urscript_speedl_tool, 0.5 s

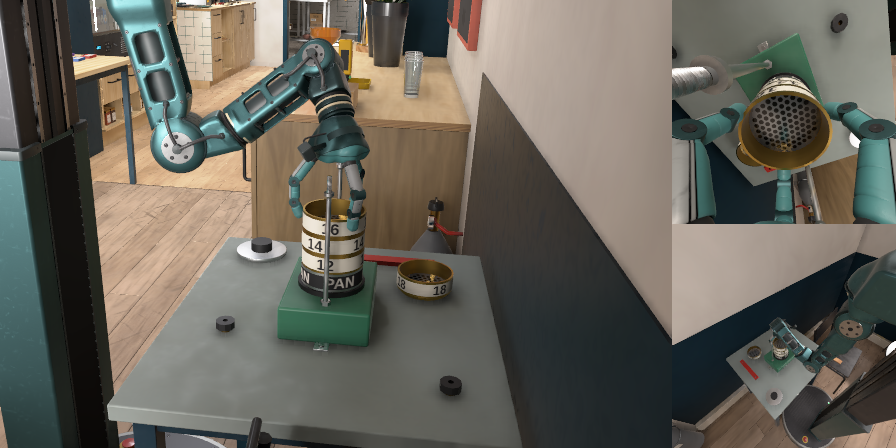R 13 368 1014, 0 100 0, -47 0 88, 98, tips 0 -56 152, 51 29 152, -50 29 153. Base. Camera 561, 1 36 93, 100 -4 0

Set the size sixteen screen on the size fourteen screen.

speedl(in_tool([0.001, 0.001, -0.004, 0.01, 0.00, 0.00]), a=5)
rq_move(77)
set_thumb([0.000, -0.036, 0.002])
set_index([0.050, 0.030, 0.006])
set_middle([-0.050, 0.030, 0.007])
set_base([0.000, 0.000, 0.000])
